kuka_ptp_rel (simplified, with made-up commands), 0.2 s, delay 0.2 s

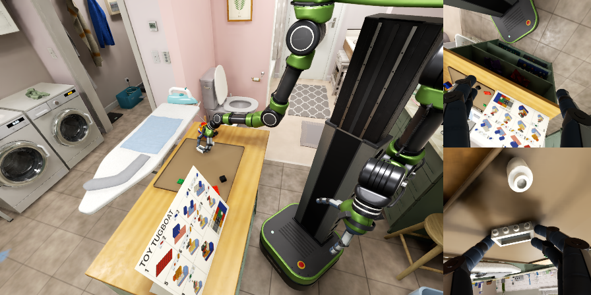R joints 64 8 69 28 -35 -167, 395 -624 24, 55 17 -82, -18 98 8, 61, tips 0 -45 145, 12 36 147, -12 30 147. L joints 6 -16 142 -9 -101 -128, 360 212 265, 4 -40 -92, 56 77 -31, 126, tips 0 75 145, 12 -74 147, -12 -74 147. Torso joints 802. Base. Camera 787 325 880, -37 -66 -65, -84 54 -6

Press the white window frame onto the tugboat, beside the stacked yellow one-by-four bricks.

R: PTP_REL {A1 0.00, A2 -0.36, A3 1.22, A4 -0.54, A5 -0.75, A6 0.67}
R: GRIP(43.7)
R: SET_index({index_x 0.0, index_y -3.6, index_z -0.9})
R: SET_middle({middle_x 0.0, middle_y -3.1, middle_z -0.6})
L: PTP_REL {A1 0.06, A2 -0.03, A3 0.01, A4 0.03, A5 0.03, A6 -0.04}
